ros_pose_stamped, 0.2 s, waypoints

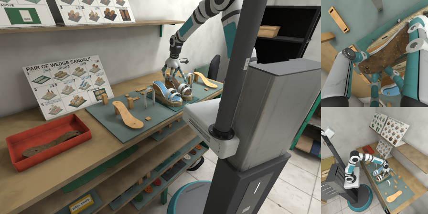R 604 62 125, 17 3 -99, -44 90 -5, 48, tips 0 -32 146, 104 -34 137, 18 27 146, -17 25 146, -104 -34 137. Base. Camera -402 577 543, 79 -35 -51, -39 -92 2
pose: {position: {x: 0.6037, y: 0.0624, z: 0.1245}, orientation: {x: -0.228, y: 0.970, z: -0.007, w: 0.085}}
gripper: {position: 0.0476}
thumb: {thumb_x: 0.0000, thumb_y: -0.0324, thumb_z: 0.1463}
index: {index_x: 0.1040, index_y: -0.0336, index_z: 0.1367}
middle: {middle_x: 0.0184, middle_y: 0.0274, middle_z: 0.1465}
ring: {ring_x: -0.0169, ring_y: 0.0247, ring_z: 0.1461}
little: {little_x: -0.1043, little_y: -0.0337, little_z: 0.1366}
base: {forward: 0.0000, left: 0.0000, turn_left: 0.000}

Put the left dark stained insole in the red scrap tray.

pose: {position: {x: 0.6035, y: 0.0625, z: 0.1320}, orientation: {x: -0.227, y: 0.969, z: -0.004, w: 0.093}}
gripper: {position: 0.0330}
thumb: {thumb_x: 0.0000, thumb_y: -0.0206, thumb_z: 0.1416}
index: {index_x: 0.0980, index_y: -0.0316, index_z: 0.1406}
middle: {middle_x: 0.0135, middle_y: 0.0175, middle_z: 0.1427}
ring: {ring_x: -0.0133, ring_y: 0.0159, ring_z: 0.1423}
little: {little_x: -0.0988, little_y: -0.0322, little_z: 0.1401}
